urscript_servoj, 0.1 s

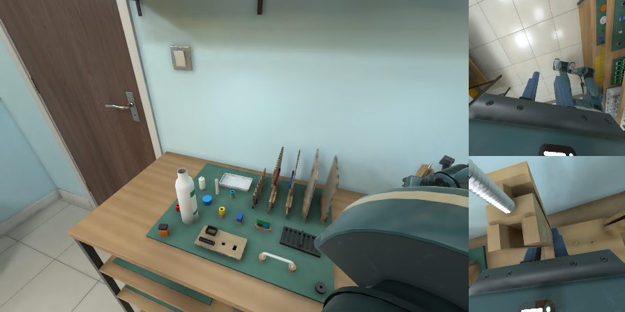R joints 64 118 -113 78 87 -13 -141, 113 -823 98, 27 -55 -79, -90 -44 0, 21. L joints 144 82 -117 125 111 -108 44, 308 350 333, 0 0 -100, 0 -100 0, 31. Torso joints 406. Base. Head -39 33. Camera 99 -56 575, 65 -53 -54, -63 -78 0
servoj([1.1143, 2.0616, -1.9770, 1.3673, 1.5127, -0.2308, -2.4651]) # right
rq_move(205) # right
servoj([2.5050, 1.4398, -2.0348, 2.1835, 1.9351, -1.8837, 0.7736]) # left
rq_move(184) # left
set_torso([0.406])
set_base([0.000, 0.000, 0.0000])
set_head([-0.6809, 0.5760])

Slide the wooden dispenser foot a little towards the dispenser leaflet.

servoj([1.1233, 2.0849, -1.9778, 1.3934, 1.5586, -0.2349, -2.5367]) # right
rq_move(254) # right
servoj([2.5052, 1.4411, -2.0348, 2.1837, 1.9346, -1.8841, 0.7728]) # left
set_base([0.000, 0.000, 0.0002])
set_head([-0.6798, 0.5747])
